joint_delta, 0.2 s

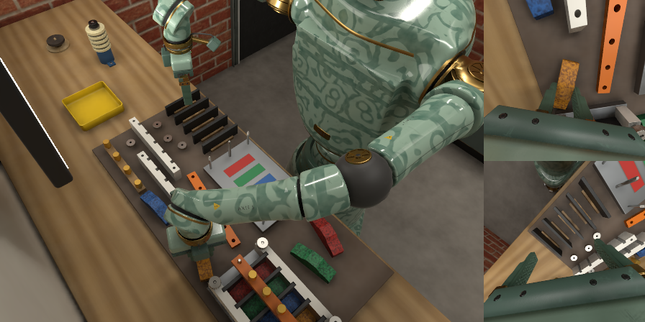R joints 123 70 -108 129 -116 106 -126, 397 -298 954, 0 0 -100, 51 86 0, 110. L joints 105 3 -118 49 136 -85 132, 627 63 845, 0 0 -100, -91 42 0, 29. Torso joints 252. Base. Camera 737 325 1597, -37 -43 -82, -76 65 1

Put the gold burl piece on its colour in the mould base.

L501499501498502498500495 B500500500
